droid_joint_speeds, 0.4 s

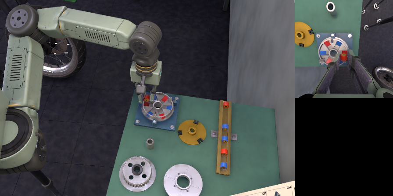R joints -88 110 73 117 65 95 78, 590 165 946, 0 0 -100, -93 36 0, 19. Torso joints 595. Base. Camera 509 -369 1694, 9 57 -82, 99 -17 -1

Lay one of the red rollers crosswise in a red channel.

[0.00, -0.04, 0.06, 0.04, 0.05, -0.04, -0.04, 0.88, 0.000, 0.000, 0.000, 0.000]
